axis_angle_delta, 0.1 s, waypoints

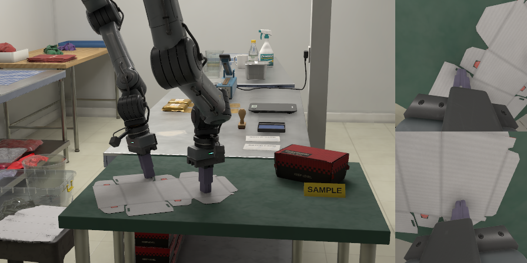R 289 -138 13, 0 3 -100, 100 -4 0, 0. L 225 62 16, 17 -14 -98, -4 -99 14, 0. Base. Camera -600 -1349 551, 56 79 -24, 81 -58 -1

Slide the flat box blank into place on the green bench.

right position: 2.3 3.2 -1.0; rotation: -0.98 0.05 -0.20 0.3; gripper: 0.5
left position: -1.9 0.8 -0.5; rotation: -0.58 -0.77 -0.26 0.5
base: 0.0 0.0 0.0
